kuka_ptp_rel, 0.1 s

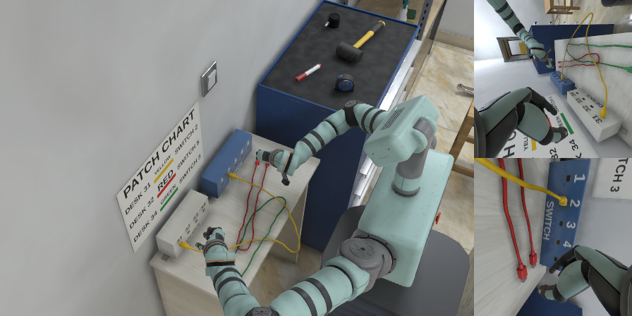R joints 53 46 -72 101 38 -109 79, 524 -263 865, 16 -74 -66, 98 22 0, 16, tips 13 20 105, 13 59 105, 5 37 63. L joints 95 92 -111 122 -13 1 41, 487 249 1032, 76 -3 -65, 2 100 -3, 16, tips 13 -20 104, 13 -59 105, 5 -37 62. Torso joints 287. Camera 8 892 2310, 32 -57 -76, -88 -48 -1

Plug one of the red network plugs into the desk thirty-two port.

R: PTP_REL {A1 -0.43, A2 -0.65, A3 -0.89, A4 -1.58, A5 -1.77, A6 1.98, A7 -0.23}
R: GRIP(15.8)
L: GRIP(15.3)
